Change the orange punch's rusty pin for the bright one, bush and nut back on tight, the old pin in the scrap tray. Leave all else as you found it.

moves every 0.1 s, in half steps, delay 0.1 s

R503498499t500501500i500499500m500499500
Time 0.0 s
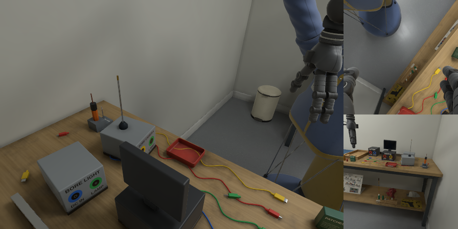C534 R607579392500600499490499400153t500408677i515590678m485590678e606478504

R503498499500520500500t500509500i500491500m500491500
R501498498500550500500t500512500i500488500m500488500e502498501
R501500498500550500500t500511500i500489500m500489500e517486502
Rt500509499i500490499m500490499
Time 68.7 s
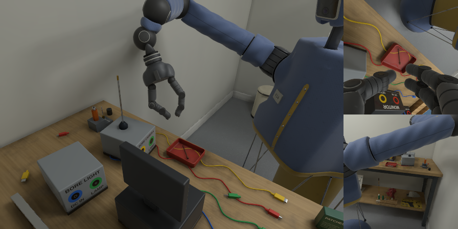C534 R501601408538587467592464512016t500480676i515519678m485518678e511528540

R449478550509446509500
R451480547509448509500
R450482544509448509500e548388381
R447484542509448509500e560386367
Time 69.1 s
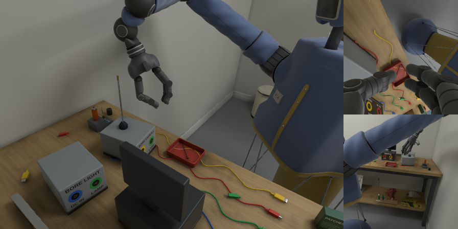C534 R490596419542590487583468546016t500480676i515519678m485518678e517507523

R440486541508448511500e557406363
R434490540505444512500
R423496537503436513500
R411500533500430513500
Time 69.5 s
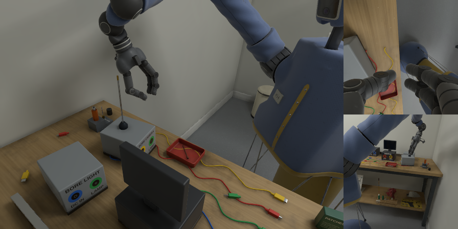C534 R477594428537593506561471573016t500480676i515519678m485518678e529488497

R403504527499428515500
R400508523496426516500
R402510524494426515500e491512473
R400510523494428515500e475524505
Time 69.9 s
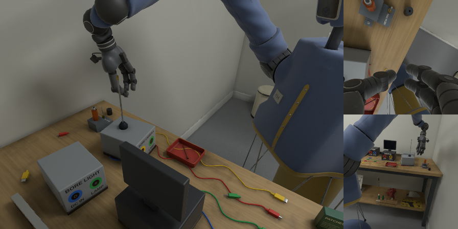C534 R456595435522596519518477596016t500480676i515519678m485518678e534483477

R400514523494428515500e461536532
R409524520494434515500e456542547
R438550515496454512500e455546549
R469568509498474508500e448554548
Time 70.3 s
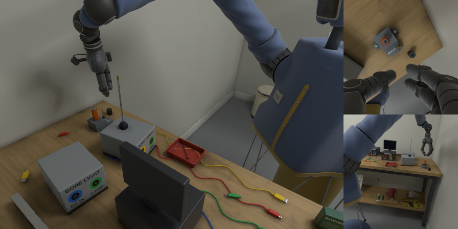C534 R434599439502598520470482594016t500480676i515519678m485518678e527489482

R490562502e458548534
R500542500e473532518
R503516499e487516504
Re491510500
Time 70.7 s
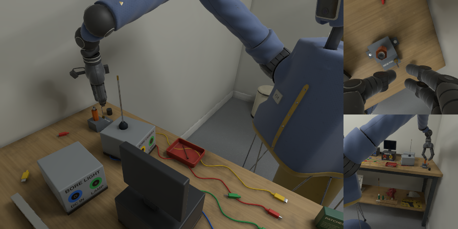C534 R430611441497598519460481590016t500480676i515519678m485518678e520497489

hold
hold
hold
R503500499i500499500
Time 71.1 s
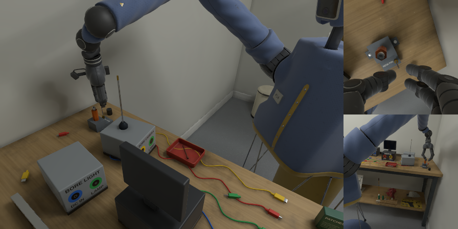C534 R430612441496598519460481590016t500480676i515519678m485518678e520497490

R504506497t500501500m500499500
R505514498t500504499i500497499m500497499
R504528500t500501500i500499500m500499500
R503536499t500503499i500497499m500498499
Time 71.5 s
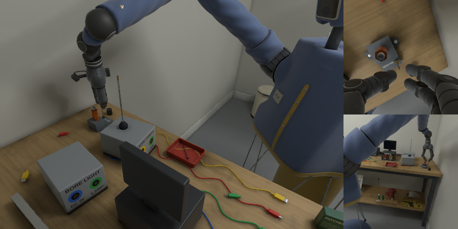C534 R430614441496598519460481590013t500482676i515517678m485517677e519498490

R503530499t500499500i500500501m500501500
R503520499t500502499i500498499m500498499
R503508499t500504499i500497499m500497499
Rt500504499
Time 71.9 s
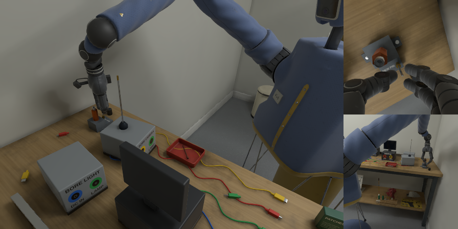C534 R430621441496598519460481590011t500483675i515516678m485516677e517501491

Rm500498500
Rt500499502i500500501m500500502
Rt500501502i500498501m500499502
Rm500497501
Rt500504500i500496500m500495500
Rt500505500i500496500m500494500
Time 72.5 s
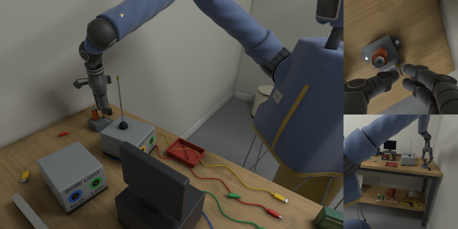C534 R430621441496598519460481590005t500486677i515513678m485513678e517502491

Rt500505500i500496500m500495500
Rt500501500i500499500m500499500
Rt500502499i500498499m500498499
Rt500504497i500496498m500497498
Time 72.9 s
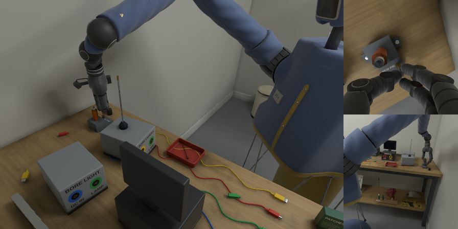C534 R430621441496598519460481590000t500490677i515510678m485508678e517502491

hold
Rt500505498i500496499m500497499
R503496499t500504499
R503482499
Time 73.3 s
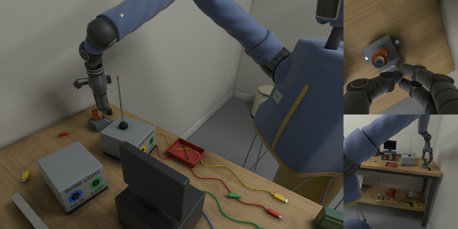C534 R430621441496598519460481590000t500492675i515509677m485506677e517502491

R503464499i500496498
R502444496i500495498
R502430496m500497499
R502422496
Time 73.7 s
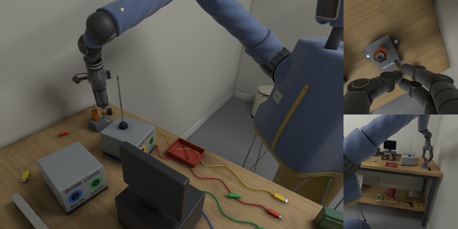C534 R430614441496598519460481590000t500492676i515509678m485506677e519498491

R502420496
R500424491m500498499
R498436481503500499500
R491464464
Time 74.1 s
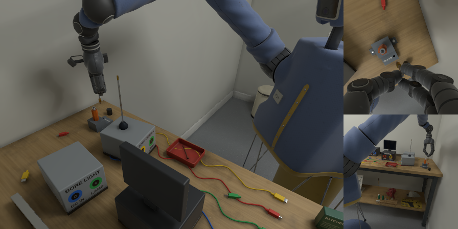C534 R430598440496598519460481590000t500492676i515509678m485505677e525492487

R486492448
R487506451
R492508467
R499504484
